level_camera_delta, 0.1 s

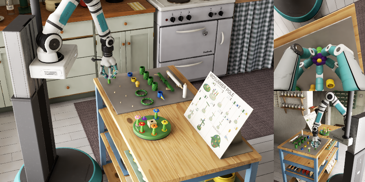R -194 1208 2279, 0 100 0, 84 0 54, 27, tips 0 -21 144, 20 -7 144, 13 18 144, -12 18 144, -21 -7 144. Base. Camera 2073, 0 50 86, 100 1 0

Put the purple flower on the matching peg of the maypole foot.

R501477499500500500485t500518490i474509482m484478483r516476482l527510482 B500500500
